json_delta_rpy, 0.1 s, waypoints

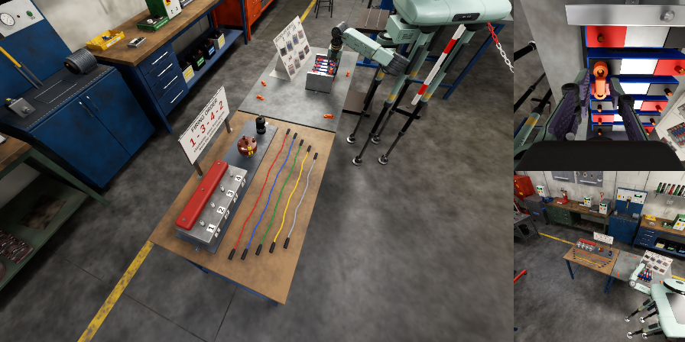R 560 97 130, -5 -13 -99, 94 -34 0, 28. Base. Camera 938 1493 947, 8 -57 -82, -100 -5 -7

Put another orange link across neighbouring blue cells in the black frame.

{"arm": {"position": {"x": 4.4, "y": 28.5, "z": 35.7}, "rotation": {"roll": 1.4, "pitch": -0.6, "yaw": 5.7}}, "base": {"forward": -0.1, "left": -0.1, "turn_left": -0.1}}
